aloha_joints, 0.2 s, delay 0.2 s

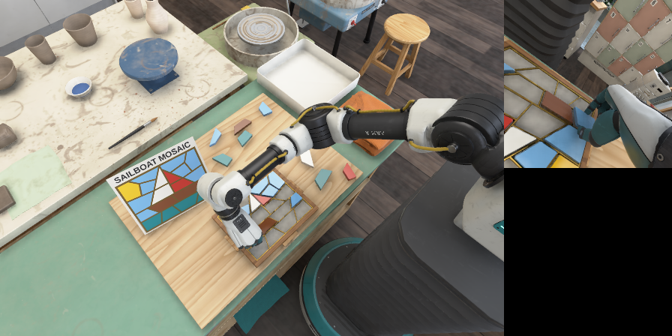R joints 2 52 91 90 -92 -87, 339 -406 53, -1 2 -100, 0 100 2, 15, tips 15 25 124, 15 64 126, 6 45 63, -10 42 56, -22 42 51. Torso joints 460. Base. Camera 499 -209 924, -32 -37 -87, -73 68 -1
[0.042, 0.906, 1.584, 1.572, -1.606, -1.527, 0.15, 0.015, 0.025, 0.124, 0.015, 0.064, 0.126, 0.006, 0.045, 0.063, -0.010, 0.042, 0.056, -0.022, 0.042, 0.051, 0.460, 0.000, 0.000, 0.000]

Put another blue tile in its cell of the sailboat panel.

[0.045, 0.908, 1.584, 1.574, -1.609, -1.524, 0.24, 0.015, 0.019, 0.124, 0.015, 0.070, 0.126, 0.006, 0.045, 0.063, -0.010, 0.042, 0.056, -0.021, 0.042, 0.051, 0.460, 0.000, 0.000, 0.000]
